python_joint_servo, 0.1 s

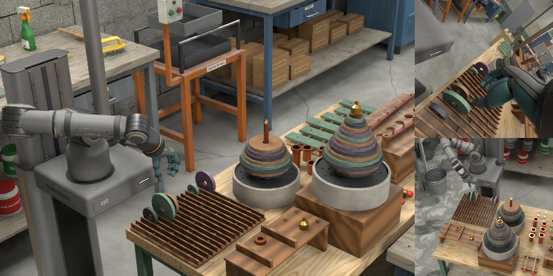R joints 86 64 103 129 -33 62 -58, 336 63 158, 1 -5 -100, -6 100 -5, 30, tips 12 18 104, 18 61 105, 3 61 105. Torso joints 579. Base. Camera 1501 -949 1089, -62 63 -47, 73 68 -4
arm.servo_j([1.493, 1.116, 1.791, 2.244, -0.580, 1.084, -1.015])
arm.gripper.move(0.030)
arm.move_thumb(0.012, 0.018, 0.104)
arm.move_index(0.018, 0.061, 0.105)
arm.move_middle(0.003, 0.061, 0.105)
torso.move(0.579)
base.move(0.000, 0.000, 0.000)

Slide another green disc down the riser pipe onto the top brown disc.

arm.servo_j([1.565, 1.177, 1.698, 2.295, -0.626, 1.015, -1.061])
